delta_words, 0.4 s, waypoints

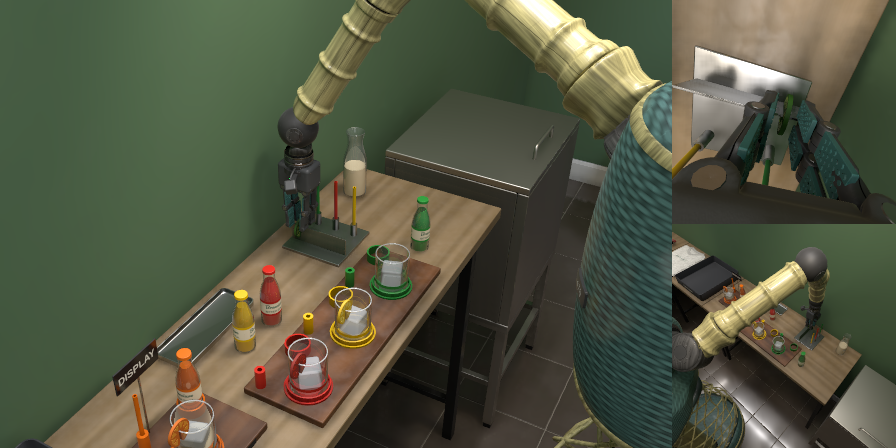R -81 1034 1518, -1 100 0, -87 -1 49, 24. Base. Camera 1946, 0 57 82, 100 0 0

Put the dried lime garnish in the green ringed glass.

R right 0 cw 1 close 24 B500500500
